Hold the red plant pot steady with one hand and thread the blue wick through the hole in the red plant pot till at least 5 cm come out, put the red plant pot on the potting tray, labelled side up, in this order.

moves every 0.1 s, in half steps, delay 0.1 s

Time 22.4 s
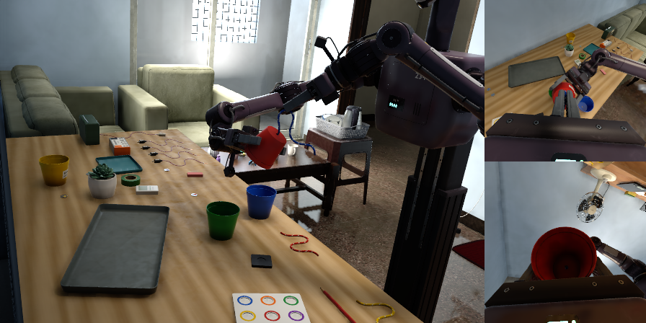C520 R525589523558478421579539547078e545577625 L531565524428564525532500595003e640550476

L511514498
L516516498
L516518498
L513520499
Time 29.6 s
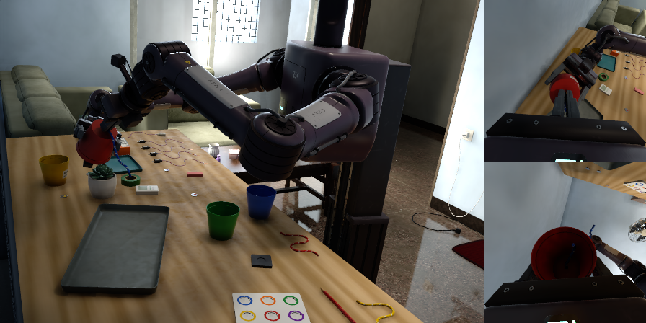C520 R422591510533487407590535527078e470578604 L425582510443564551567500574003e517559428

R536520486529490496500e495484504 L533522479500522500500
R537526484531490494500e491482499 L533530476500520500500
R537532484532490492500e491480492 L533538476500518500500
R535542488531490490500e493478486 L532548481500520500500
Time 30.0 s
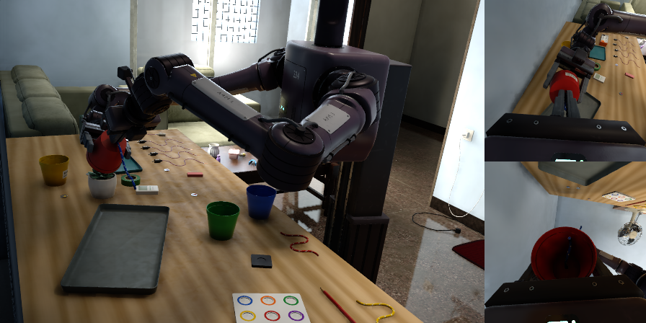C520 R429597506540506408589523540078e470577606 L432588505452564559578500563003e524561424

R534554489529492489500 L531558482500520500500
R532564492529494489500 L527568485503518499500
R528568495531496490500e494486477 L523574487504516501500
R520568499532498495500 L517574492505512503500
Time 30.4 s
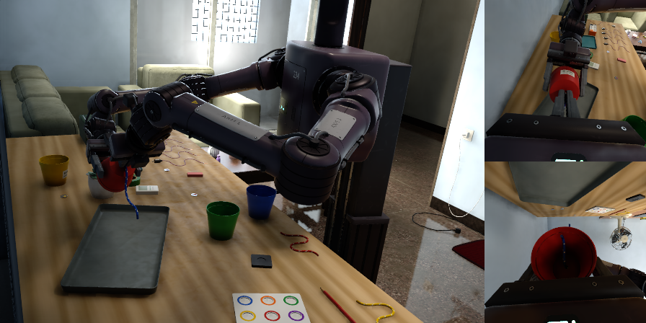C520 R436610504546523414587505548078e468575603 L438602501461563567586500551003e531565421

R514564505532500502500 L514572497507508504500
R507558512530500509500 L508568503507504504500
R500554517530500513500 L503562507507500504500
R499550516530500516500 L502558508508500503500
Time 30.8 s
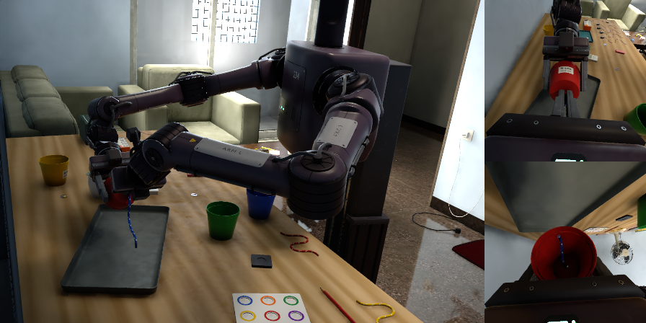C520 R437625505546545423587495549078e468573601 L440618500462559572589500546003e536571420

R500548517530500516500 L503558509508500503500
R504546519529500517500 L508554510507500504500
R511542519529500517500 L513550513507498504500
R514538522530500516500 L517546514508498506500
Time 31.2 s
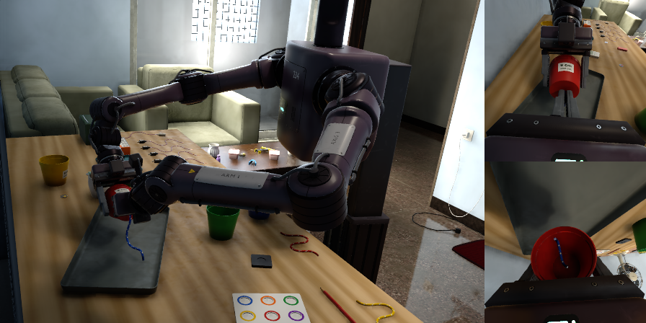C520 R437636509538567436588495548078e467571600 L441631502461554575589500546003e537577422

R518534524529500515500 L519544515508500506500
R517530521527500514500 L519540515507500504500
R517524518524500511500 L517534514505500503500
R514520515518500510500 L514528512503500502500
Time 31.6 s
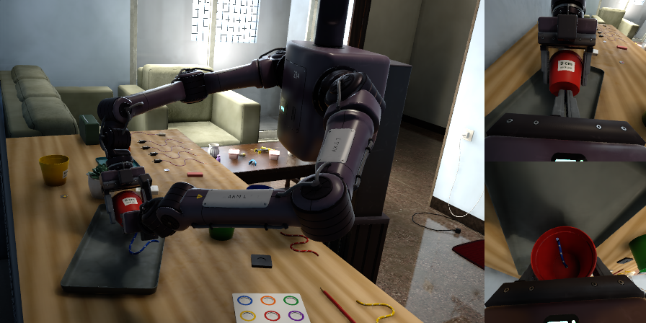C520 R440643513530583452588495546078e467570602 L445641505459548578588500547003e540582423

R509518511512500508500 L510524510
R507514507508500506500 L508520506502500501500
R507512504506500502500 L507516504
R507508504 L505508503
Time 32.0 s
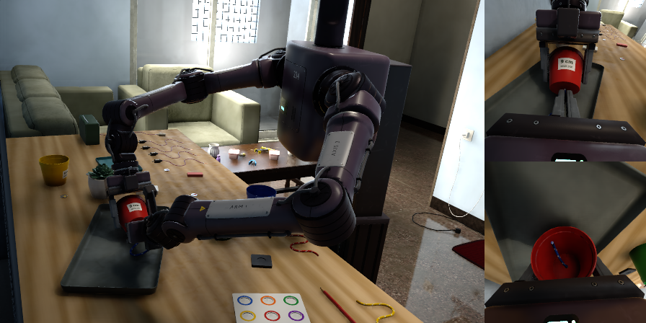C520 R442647515526588460589495546078e467570602 L447646507459546579588500547003e541585424

R503502502502500501500
hold
hold
hold
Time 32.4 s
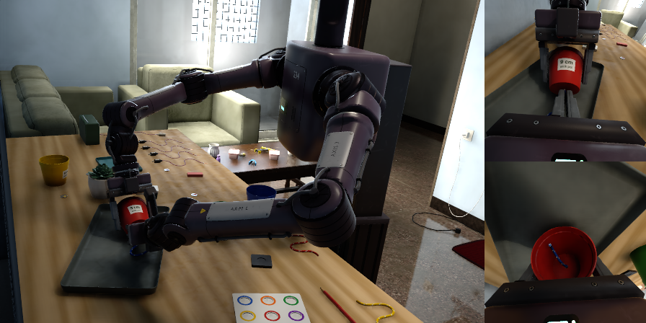C520 R442648515526589461589495546078e467570601 L447647507458546579588500547003e542585425

hold
R501498503
R498498503 L499498502
hold
L501498503
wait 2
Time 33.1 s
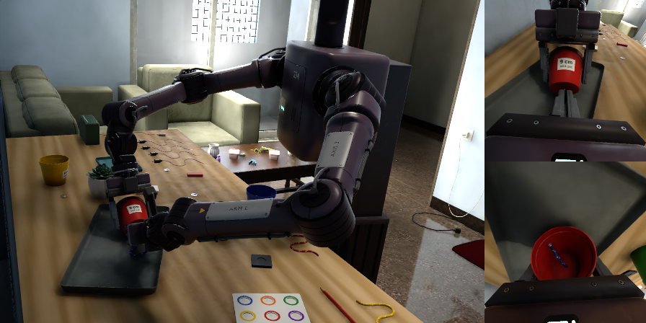C520 R441648515526589461589495546078e467570601 L446647507458546579588500547003e541585425

R503500502 L502498501502500501514
R503502502500500500510
hold
hold
hold
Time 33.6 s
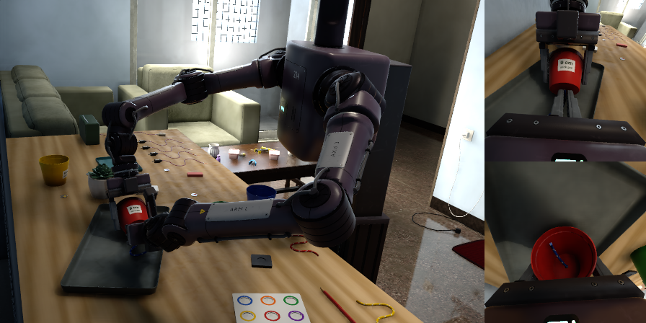C520 R442649515526589461589495546078e467570600 L446647507458545579588500547013e541586425

hold
hold
R502498501499500502516
hold
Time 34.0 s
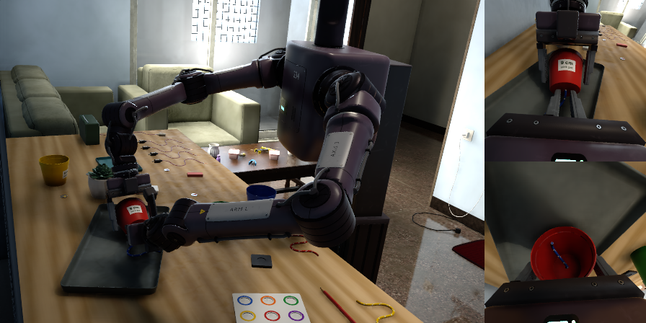C520 R442649515526589461589494546088e467570600 L446647507458545579588500547017e541586425

hold
hold
R502496504 L503498499
R499484509 L511490488
R494468515 L519480472
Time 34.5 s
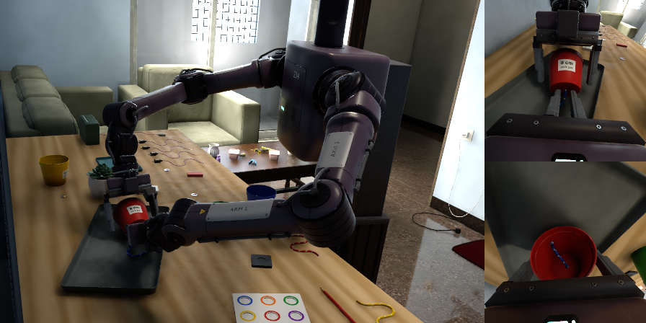C520 R442649515525589461589495546104e467570601 L446647507458545579588500547017e542586425

R489448524e493464514 L529468457
R488430533e490446522 L539456446500500500540
R497418539e492438533 L544446450500500500540
R515418542e499434545 L546438464500500500540
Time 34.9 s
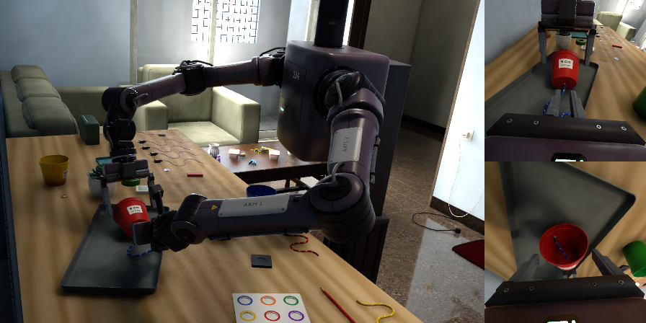C520 R439638520525589461589495546104e466563606 L452640497458545579588500547017e549579419

R531424540e507448551 L548434472500500500540
R537436537e509456547 L546436478500502500540
R530452527e506462533 L537448484500502500534
R522468517 L525464488
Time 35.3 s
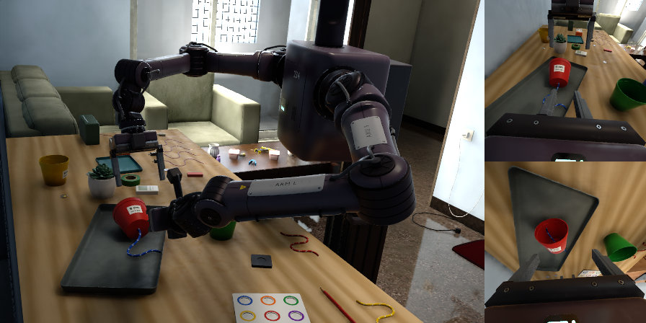C520 R444621528524589461589496546104e467551618 L463626490458545579588500547040e561567414

R512486508 L512482493
hold
hold
hold
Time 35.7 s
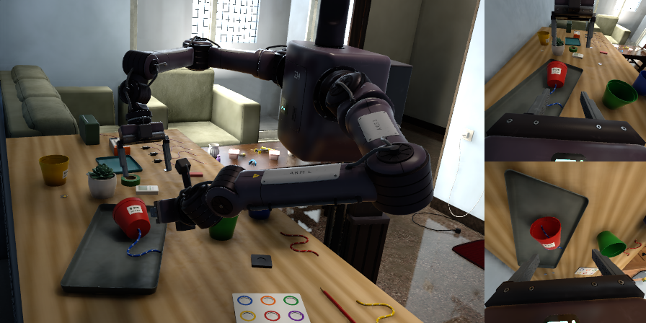C520 R447617530525589461589495546104e468548621 L466622488458545579588500547060e565563413

hold
hold
hold
hold
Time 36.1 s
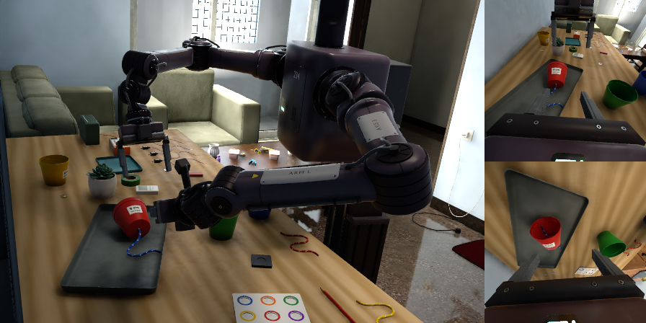C520 R447617530525589461589495546104e468548621 L466622488458545579589500546060e565563413

hold
hold
hold
hold
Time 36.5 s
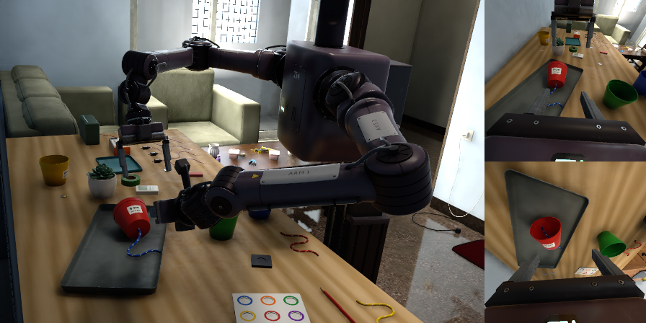C520 R447617530525589461589495546104e468548621 L466622488458545579589500546060e565563413

hold
hold
hold
hold
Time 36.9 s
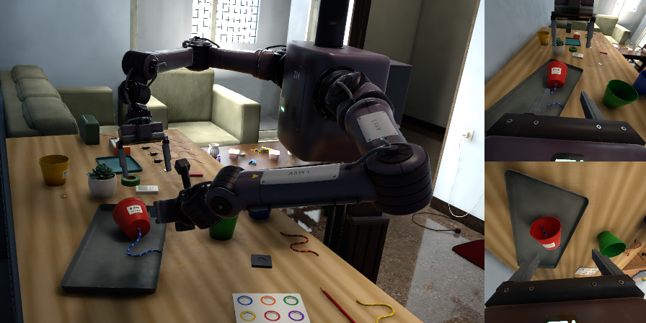C520 R447617530525589461589495546104e468548621 L466622488458545579589500546060e565563413

done
